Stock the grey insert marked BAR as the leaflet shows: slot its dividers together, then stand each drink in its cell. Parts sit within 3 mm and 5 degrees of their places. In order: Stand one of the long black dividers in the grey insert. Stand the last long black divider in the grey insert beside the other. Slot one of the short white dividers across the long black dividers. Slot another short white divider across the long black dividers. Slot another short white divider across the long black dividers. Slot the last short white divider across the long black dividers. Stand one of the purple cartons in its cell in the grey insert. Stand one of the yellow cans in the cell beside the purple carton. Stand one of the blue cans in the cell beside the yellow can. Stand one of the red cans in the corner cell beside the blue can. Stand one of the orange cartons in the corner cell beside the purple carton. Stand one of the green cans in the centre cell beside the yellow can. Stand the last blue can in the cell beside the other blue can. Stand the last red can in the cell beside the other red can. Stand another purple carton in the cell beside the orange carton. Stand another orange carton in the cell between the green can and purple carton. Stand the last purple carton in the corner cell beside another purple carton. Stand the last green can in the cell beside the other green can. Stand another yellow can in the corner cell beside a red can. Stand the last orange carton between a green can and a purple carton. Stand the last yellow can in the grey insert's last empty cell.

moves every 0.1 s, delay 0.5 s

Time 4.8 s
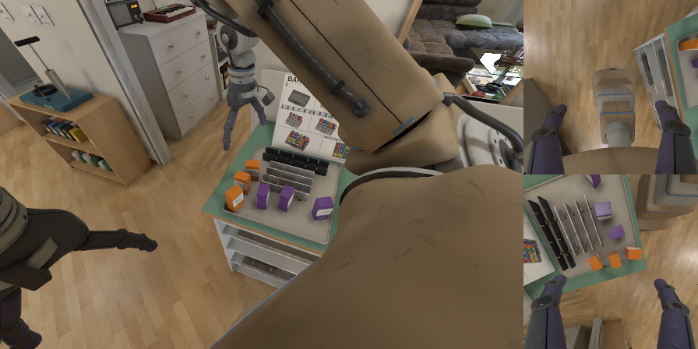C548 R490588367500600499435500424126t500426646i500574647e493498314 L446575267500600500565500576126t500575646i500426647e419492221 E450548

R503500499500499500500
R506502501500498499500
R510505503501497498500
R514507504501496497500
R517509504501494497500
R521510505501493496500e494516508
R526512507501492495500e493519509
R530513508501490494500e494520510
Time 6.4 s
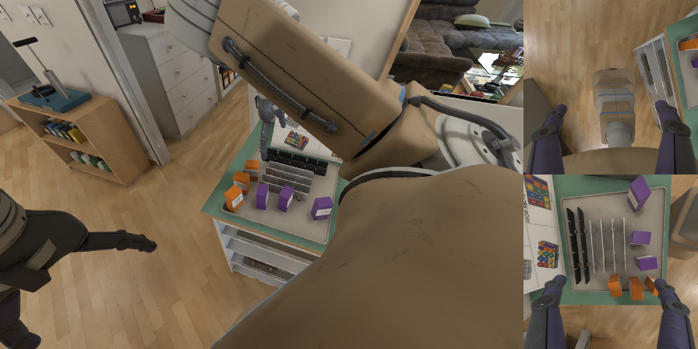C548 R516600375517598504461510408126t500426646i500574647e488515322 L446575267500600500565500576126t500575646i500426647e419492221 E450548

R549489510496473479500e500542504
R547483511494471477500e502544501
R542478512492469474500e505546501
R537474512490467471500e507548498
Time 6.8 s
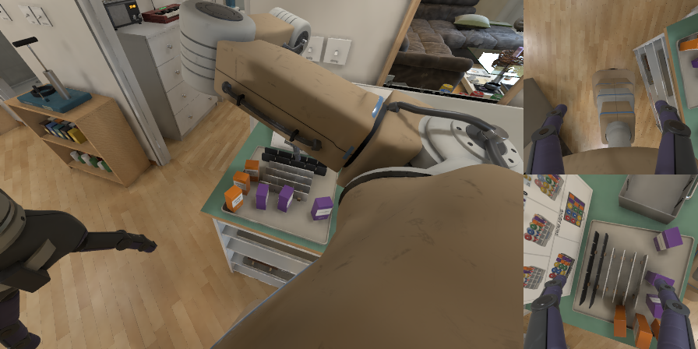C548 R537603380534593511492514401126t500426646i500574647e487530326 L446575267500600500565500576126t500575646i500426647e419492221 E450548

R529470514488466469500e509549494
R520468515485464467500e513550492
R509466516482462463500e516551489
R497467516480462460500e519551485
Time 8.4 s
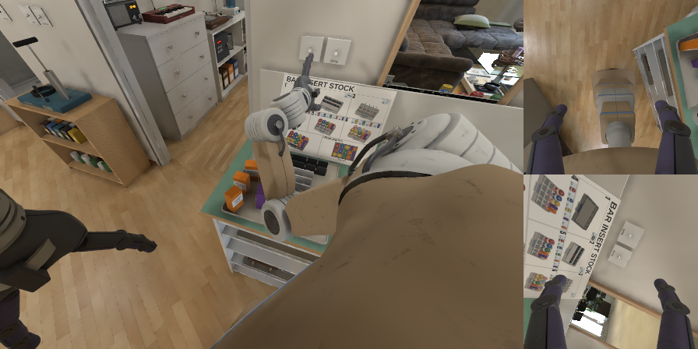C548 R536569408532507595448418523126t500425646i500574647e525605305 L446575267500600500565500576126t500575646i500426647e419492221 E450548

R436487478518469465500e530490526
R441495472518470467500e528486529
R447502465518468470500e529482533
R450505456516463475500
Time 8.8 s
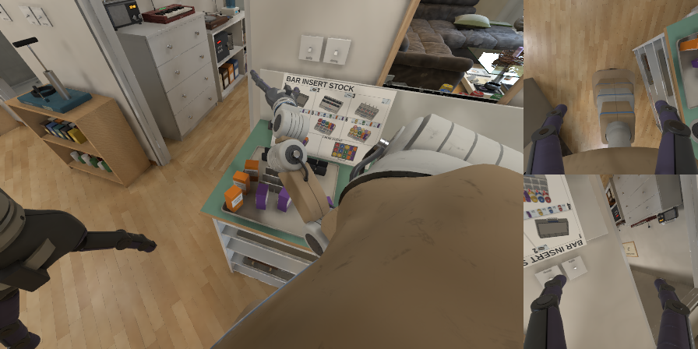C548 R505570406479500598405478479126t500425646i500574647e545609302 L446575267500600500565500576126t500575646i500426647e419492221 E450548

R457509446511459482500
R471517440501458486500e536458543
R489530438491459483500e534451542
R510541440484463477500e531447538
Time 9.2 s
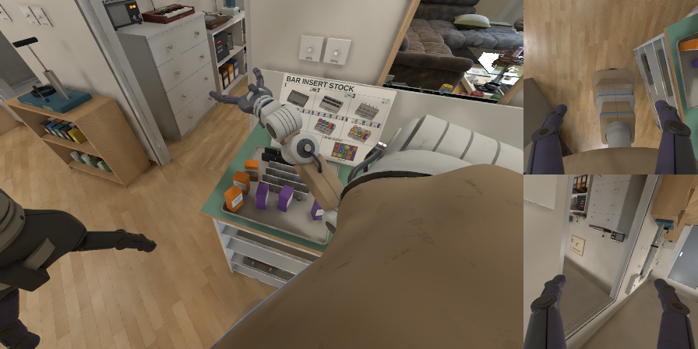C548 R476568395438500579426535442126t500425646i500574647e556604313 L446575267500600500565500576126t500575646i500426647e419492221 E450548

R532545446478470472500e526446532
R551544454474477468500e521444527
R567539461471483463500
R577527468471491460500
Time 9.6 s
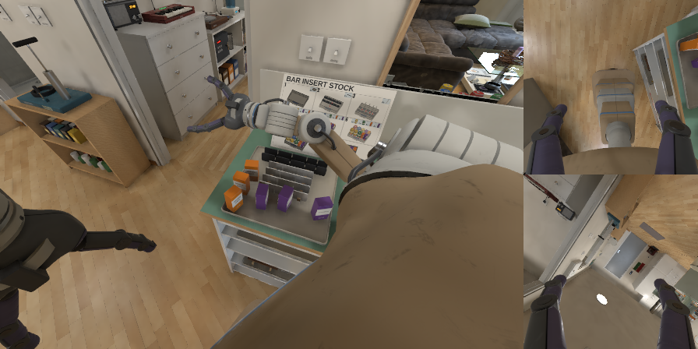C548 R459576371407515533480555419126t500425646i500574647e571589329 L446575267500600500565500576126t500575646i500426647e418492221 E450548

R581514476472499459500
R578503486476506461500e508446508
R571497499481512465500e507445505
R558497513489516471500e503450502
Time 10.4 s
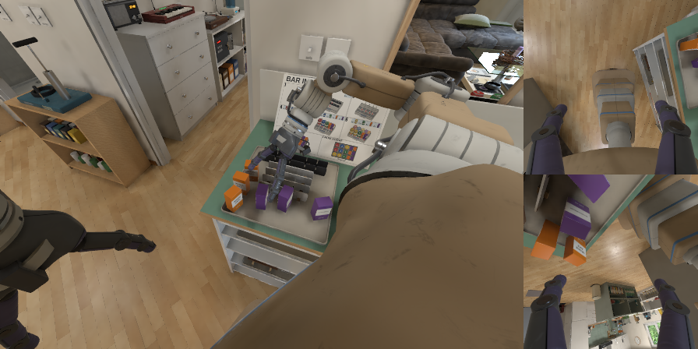C548 R509606338458580458526466410126t500425646i500574647e586544343 L446575267500600500565500576126t500575646i500426647e418492220 E450548

R527496540511510488500e487468500
R525493539511508489500e485471500
R522491536511507491500e484476501
R519490533511506491500e484479501
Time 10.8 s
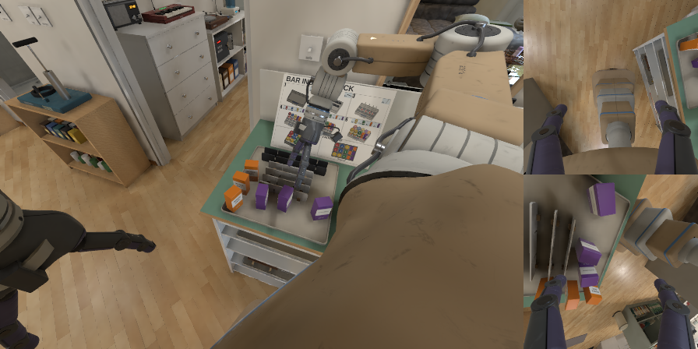C548 R528607352474589464493461408126t500425646i500574647e585526342 L446575267500600500565500576126t500575646i500426647e418492220 E450548

R517489528510504492500e485483501
R514489524508503494500e486485500
R511490520507502495500e488490501
R509491515506502496500e490492501
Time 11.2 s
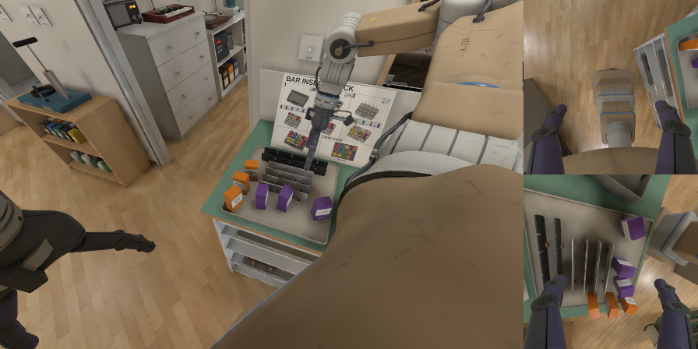C548 R540606370486597480474477406126t500425646i500574647e579514342 L446575267500600500565500576126t500575646i500426647e418492220 E450548

R506492511505501497500
R504494508504501497500
R502496503
hold
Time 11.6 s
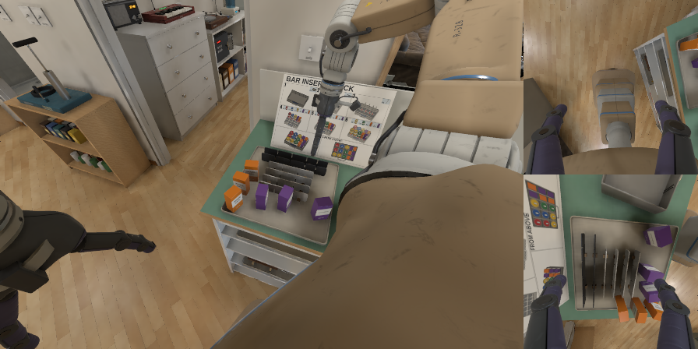C548 R547603383495600493467492406126t500425646i500574647e574508342 L446575267500600500565500576126t500575646i500426647e418492220 E450548

hold
hold
hold
hold
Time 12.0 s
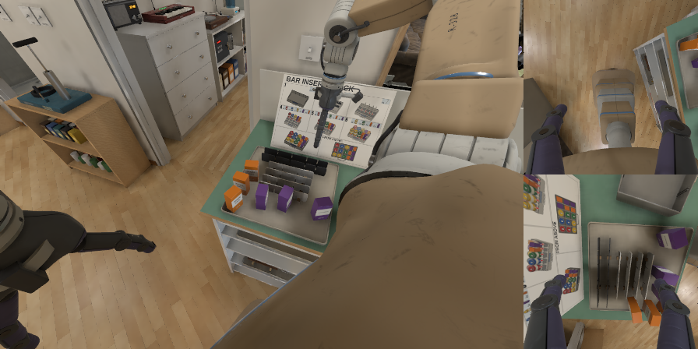C548 R549601388500600499465500406126t500425646i500574647e572506342 L446575267500600500565500576126t500575646i500426647e418492220 E450548

R500497497
R500496497
hold
R500498498
hold
R500499498t500503500i500497500
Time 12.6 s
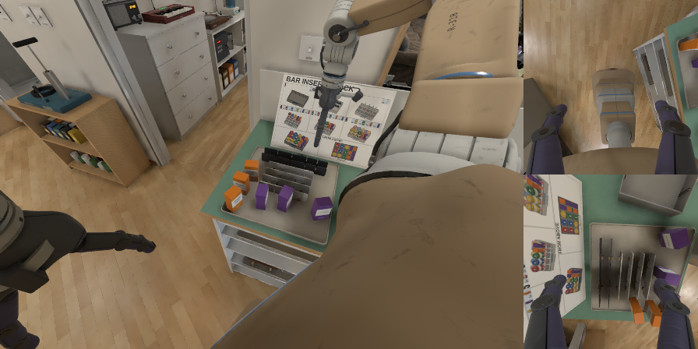C548 R549600388500600500465500406126t500425646i500574647e572506342 L446575267500600500565500576126t500575646i500426647e418492220 E450548

R500505498t500512500i500488500
R500513498t500512500
R500526498t500510500i500489500
R501539498t500507500i500489500
R501536498501499500500t500505500i500489500
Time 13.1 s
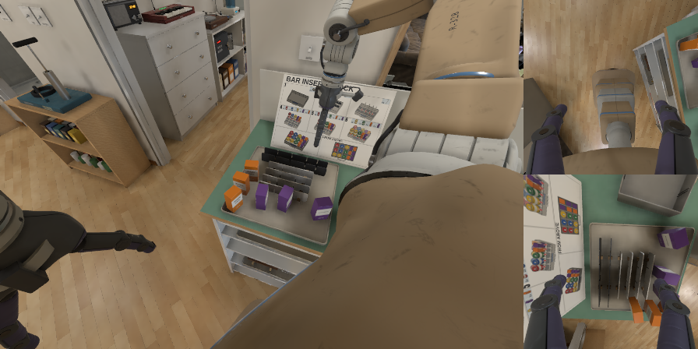C548 R549600388500600500465500406126t500426646i500573647e572505342 L446575267500600500565500576126t500575646i500426647e418492220 E450548

R501525498t500505500i500489500
R500511498501500501500t500506500i500489500
Rt500507500i500489500
Rt500508500i500489500
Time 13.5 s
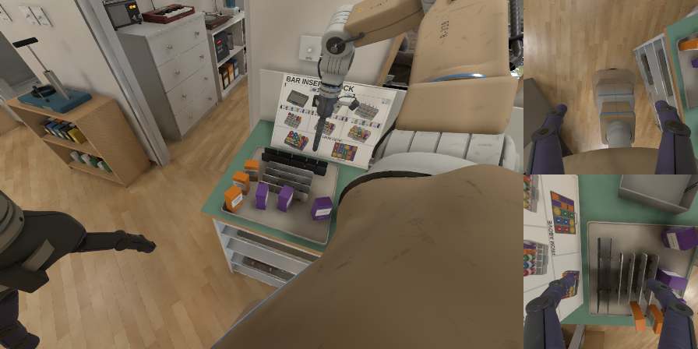C548 R549611388500600499465500406102t500440646i500559647e572512346 L446575267500600500565500576126t500575646i500426647e418492220 E450548

Rt500508500i500489500
Rt500508500i500488500
R500499498t500508500i500488500 L500500498
R500504498t500508500i500488500e496507502 L500505498e499511504
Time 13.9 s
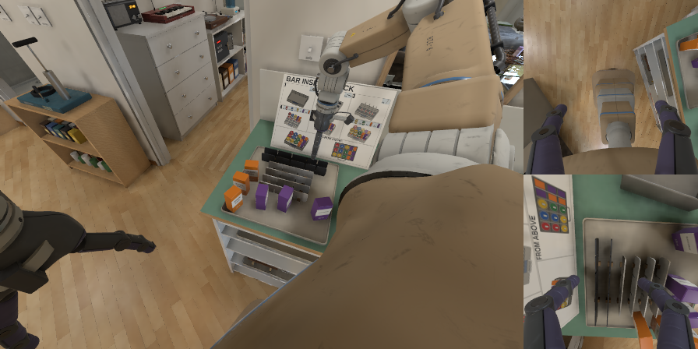C548 R549619388500600500466500406081t500448646i500545647e572516347 L446575267500600500565500576126t500575646i500426647e418492220 E450548

R500512498t500511500i500487500e497516502 L500513498e497522506
R501519498t500512500i500487500e498522502 L500519499e496528506
R501521499500500500500t500513500i500494500e498524502 L500522499e496530507
R500521499t500513499i500494499e498524502 L501521498e496530507
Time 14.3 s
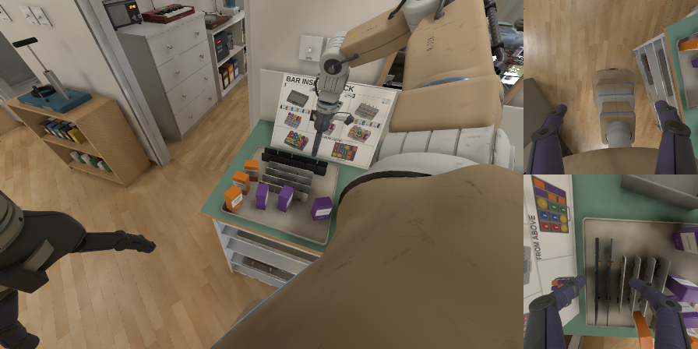C548 R549619388500600500466500406058t500458646i500532647e572516347 L446575267500600500565500576126t500575646i500426647e418492220 E450548

R500515498t500513499i500496499e499520501 L501516498e498526505
R500505498t500505498i500491497e500512500 L500507498e500516504
Rt500502500i500498500 Le500507503
Rt500505499i500493498
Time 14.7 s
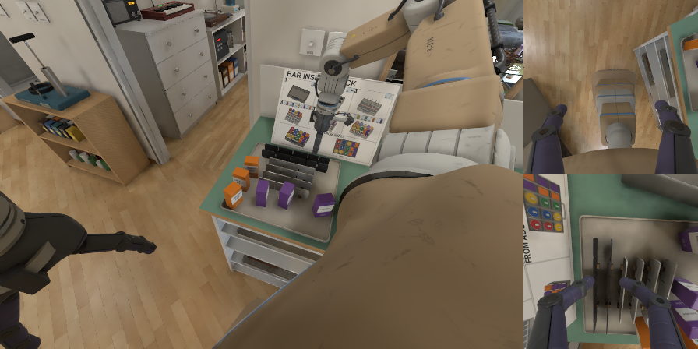C548 R550620388500600500466500406030t500471647i500518647e572517347 L446576267500600500565500576126t500575646i500426647e416496222 E450548

Rt500516494i500480490
Rt500502500i500501500
Rt500498502i500508503
R501498498501500501500
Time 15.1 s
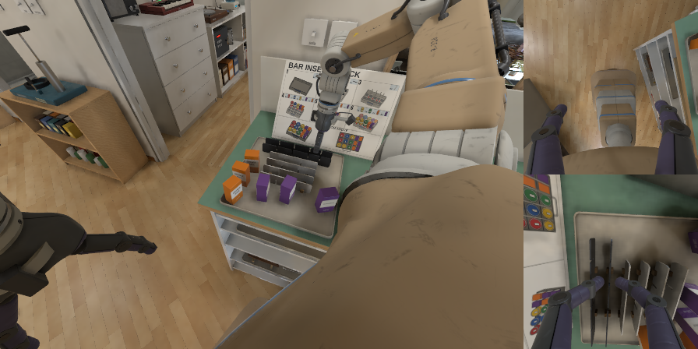C548 R550618387500600500466500406014t500481645i500512645e573516346 L447575266500600500565500576126t500575646i500426647e415498223 E450548

R501498498501500503500
R501499498502501506500i500502501 L501499498
R501501498503501509500
R501504498503500508500
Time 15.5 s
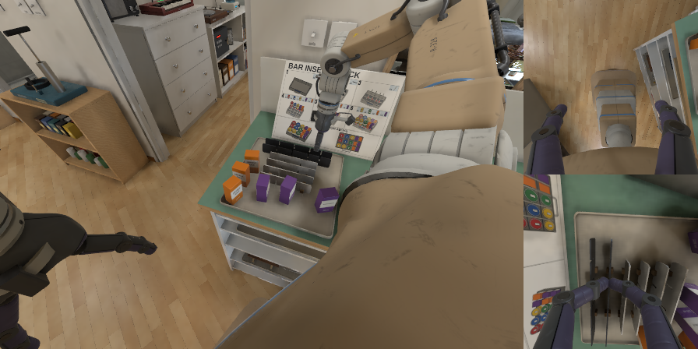C548 R550619387500600500466500406005t500487645i500508644e573517347 L447575266500600500565500576126t500575646i500426647e415498223 E450548

R501506498502500505500
R500508498501500502500
R500510498
R501512498
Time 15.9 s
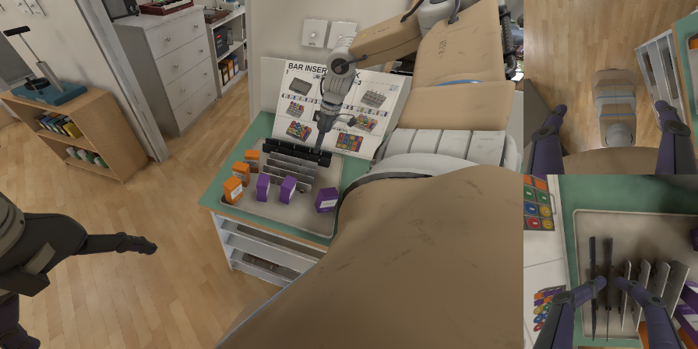C548 R550619387492600503465500406012t500486646i500514647e580519344 L447575266500600500565500576126t500575646i500426647e415498223 E450548

R501513498
R500511498
R500507498t500503500i500496500
Rt500505500i500495500
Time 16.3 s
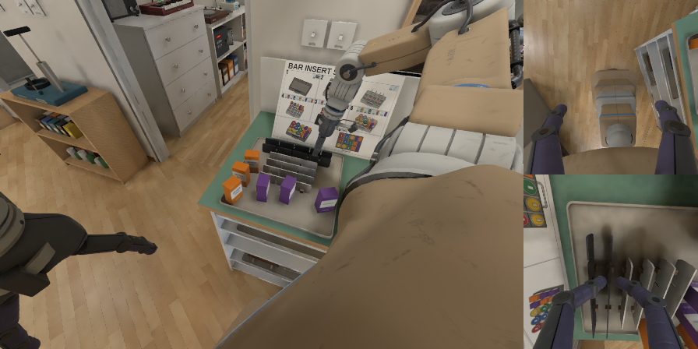C548 R550624387487599504465500406012t500486646i500514647e582523343 L447575266500600500565500576126t500575646i500426647e415498223 E450548

Ri500495500
Rt500505500i500495500
Rt500505500i500495500
Rt500505500i500495500
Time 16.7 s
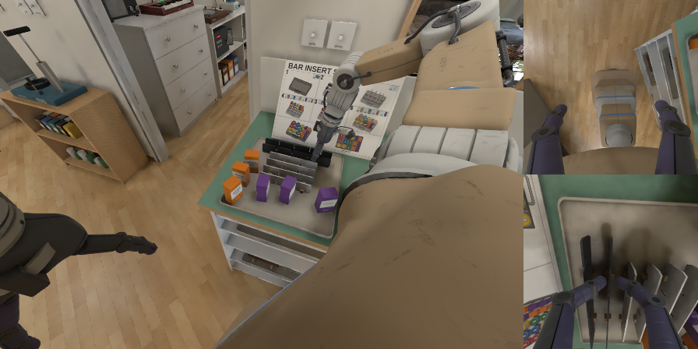C548 R550629387487599504465500406011t500486646i500514647e582527344 L447575266500600500565500576126t500575646i500426647e415498223 E450548

Rt500508496i500486493
Rt500518489i500470481
Rt500528480i500458467
R501498498i500460468
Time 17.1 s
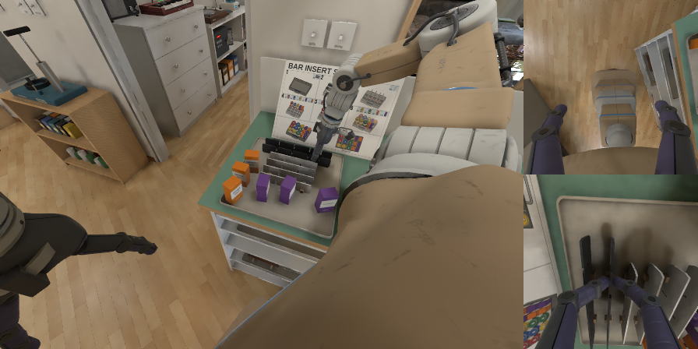C548 R550629388487599505465500406000t500492646i500509647e582527345 L447575266500600500565500576126t500575646i500426647e415498223 E450548

Rt500528481i500459468
R501492498t500527482
R501483498
R503470498
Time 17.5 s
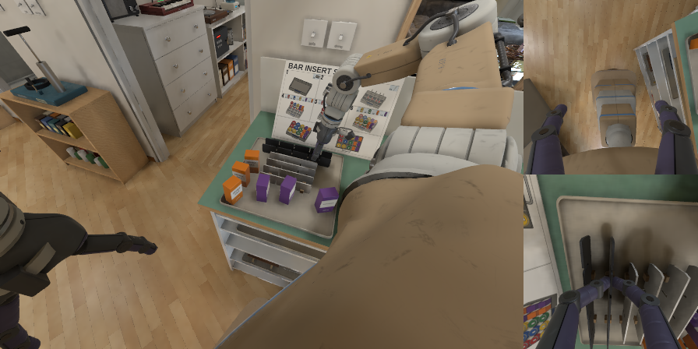C548 R550629387487599505465500406000t500494645i500507646e582527344 L447575266500600500565500576126t500575646i500426647e415498223 E450548

R507459497
R519455497500502501500
R534457497500503501500
R546465494500503501500
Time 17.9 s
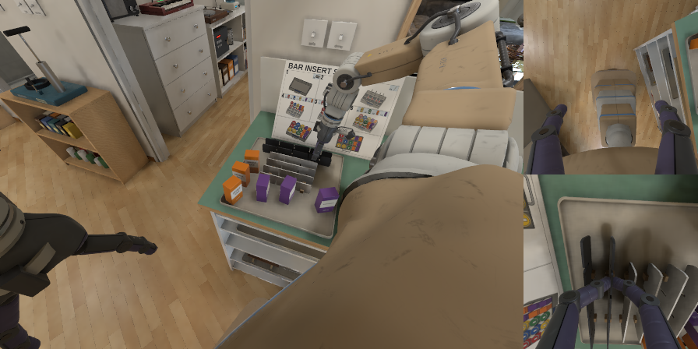C548 R550626387487599505465500406000t500494645i500507646e582525344 L447575266500600500565500576126t500575646i500426647e415498223 E450548

R554473491500503501500
R559483486500503501500
R563489480500504501500
R563493472500504500500
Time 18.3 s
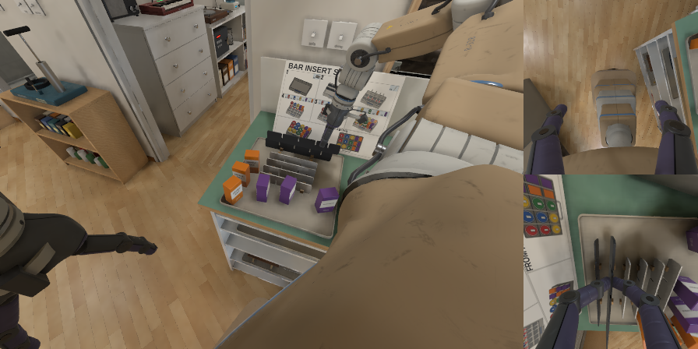C548 R558609387486599506463500407000t500494645i500507646e587512337 L447575266500600500565500576126t500575646i500426647e415498223 E450548

R560497465500503500500
R558498456500504501500
R553498450500504501500
R545499446500504500500
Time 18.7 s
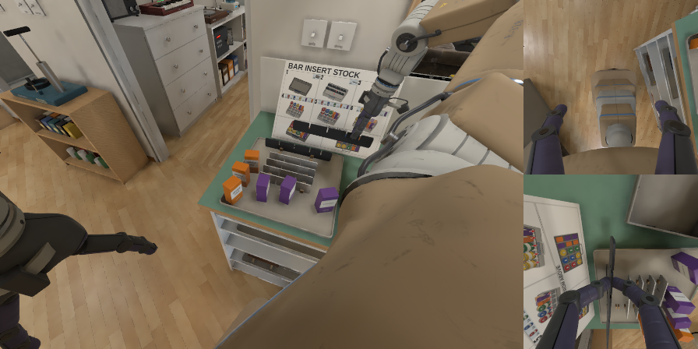C548 R583601382484599507458500409000t500494645i500507646e594505325 L447575266500600500565500576126t500575646i500426647e415498223 E450548

R539500443499504500500
R532503441499504501500
R526508441500503501500
R519516449500503501500
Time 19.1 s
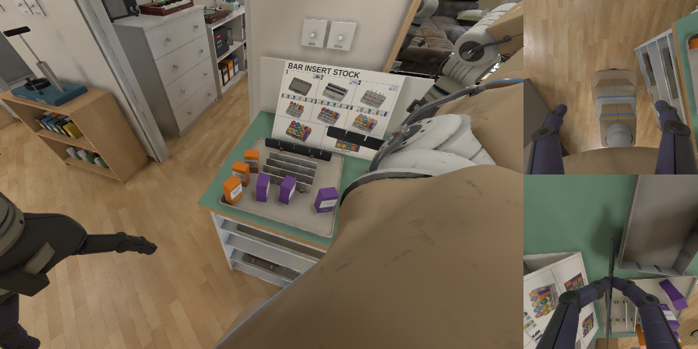C548 R608601364483598508453499412000t500494645i500507646e602502310 L446575266500600500565500576126t500575646i500426647e415498223 E450548

R513522458500503501500e507508484
R507522473e505509495
R503518486
R501510494
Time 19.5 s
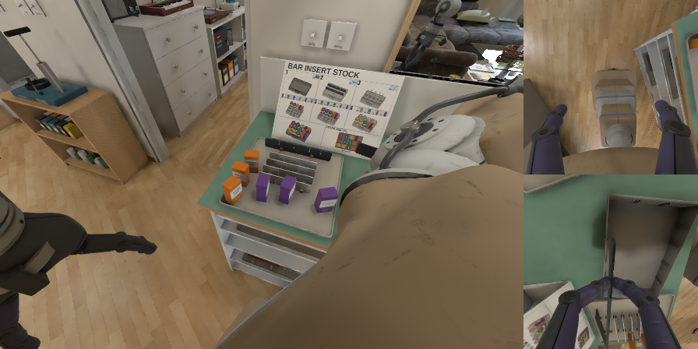C548 R622603340483598509448499415000t500494645i500507646e606500293 L446575267500600500565500576126t500575646i500426647e415498223 E450548

hold
hold
hold
hold
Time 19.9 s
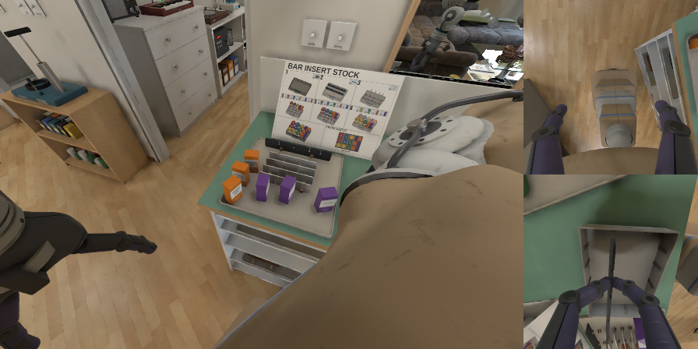C548 R625612328482598510446499416000t500494645i500507646e608503288 L446575267500600500565500576126t500575646i500426647e415498224 E450548

R500499499
hold
hold
hold
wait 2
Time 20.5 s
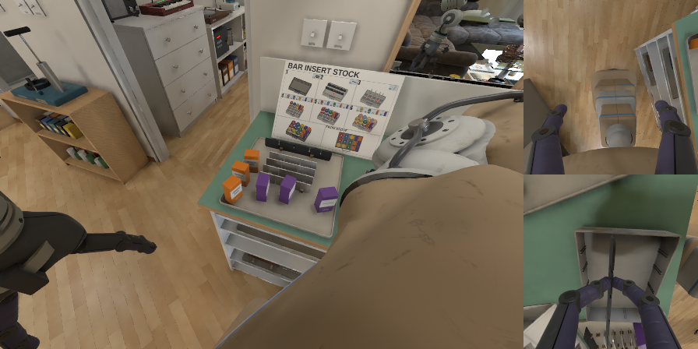C548 R626613327482598510446498416000t500494645i500507646e609504288 L446575267500600500565500576126t500575646i500426647e415498223 E450548

R500499500
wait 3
R500498499499500500500
R500498500498500502500
R500499501497500503500
R500501502496500502500
R499503501496500502500
